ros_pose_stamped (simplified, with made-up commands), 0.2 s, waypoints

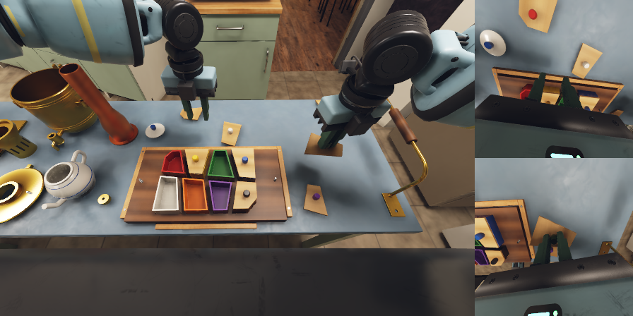R 464 -210 857, -1 1 -100, 19 -98 -1, 14. L 566 105 843, -7 0 -100, -8 -100 0, 32. Base. Head 0 58. Camera 211 0 1198, 52 0 -85, 0 -100 0
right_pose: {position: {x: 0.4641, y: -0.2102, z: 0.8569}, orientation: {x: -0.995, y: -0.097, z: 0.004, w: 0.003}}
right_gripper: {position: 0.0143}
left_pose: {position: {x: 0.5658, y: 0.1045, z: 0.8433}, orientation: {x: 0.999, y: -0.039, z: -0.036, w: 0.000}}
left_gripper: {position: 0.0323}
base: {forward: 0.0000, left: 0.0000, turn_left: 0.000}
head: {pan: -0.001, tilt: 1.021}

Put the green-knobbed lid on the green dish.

right_pose: {position: {x: 0.4623, y: -0.1659, z: 0.8571}, orientation: {x: -0.958, y: -0.288, z: 0.004, w: 0.007}}
right_gripper: {position: 0.0003}
left_pose: {position: {x: 0.6223, y: 0.1374, z: 0.8382}, orientation: {x: 0.998, y: -0.054, z: -0.012, w: -0.001}}
base: {forward: 0.0000, left: 0.0001, turn_left: 0.000}
head: {pan: -0.002, tilt: 1.020}
